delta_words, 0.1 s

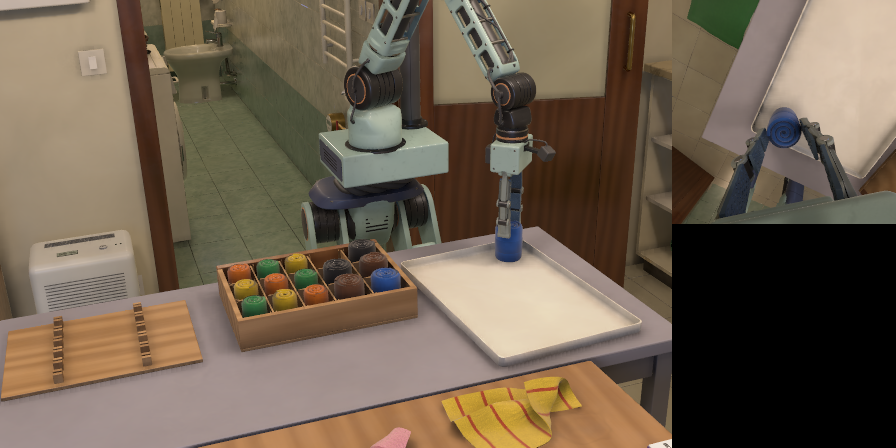R 329 714 1666, 0 100 0, -48 0 -88, 57. Base. Camera 801, -2 39 92, 100 5 0

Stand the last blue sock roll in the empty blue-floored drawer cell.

R up 2 close 5 B500500500
